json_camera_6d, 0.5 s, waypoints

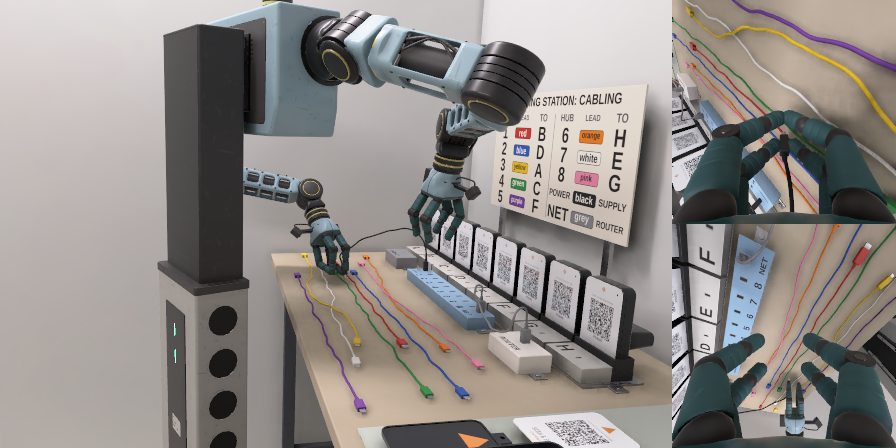R 201 17 1175, -15 93 34, -82 8 -57, 39, tips 19 -27 131, 19 27 131, -19 27 131, -19 -28 131. L 3 112 1418, 33 86 -39, -46 51 73, 0, tips 19 5 128, 19 -6 127, -19 -10 130, -19 11 131. Base. Camera 407, 3 -98 -18
{"right": {"position": [0.201, 0.017, 1.175], "rotation": [0.551, 0.365, -0.750, -0.821, 0.078, -0.565], "gripper": 0.039, "thumb": [0.019, -0.027, 0.131], "index": [0.019, 0.027, 0.131], "middle": [-0.019, 0.027, 0.131], "ring": [-0.019, -0.028, 0.131]}, "left": {"position": [0.003, 0.112, 1.418], "rotation": [-0.824, 0.068, -0.562, -0.457, 0.507, 0.731], "gripper": 0.000, "thumb": [0.019, 0.005, 0.128], "index": [0.019, -0.006, 0.127], "middle": [-0.019, -0.010, 0.130], "ring": [-0.019, 0.011, 0.131]}, "base": [0.000, 0.000, 0.000]}

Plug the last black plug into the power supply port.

{"right": {"position": [0.202, 0.017, 1.175], "rotation": [0.551, 0.365, -0.750, -0.821, 0.078, -0.565], "gripper": 0.039, "thumb": [0.019, -0.028, 0.131], "index": [0.019, 0.027, 0.131], "middle": [-0.019, 0.028, 0.131], "ring": [-0.019, -0.028, 0.131]}, "left": {"position": [0.002, 0.121, 1.419], "rotation": [-0.824, 0.070, -0.562, -0.457, 0.504, 0.733], "gripper": 0.000, "thumb": [0.019, -0.004, 0.123], "index": [0.019, 0.008, 0.119], "middle": [-0.019, 0.010, 0.119], "ring": [-0.019, -0.011, 0.119]}, "base": [0.000, 0.000, -0.001]}
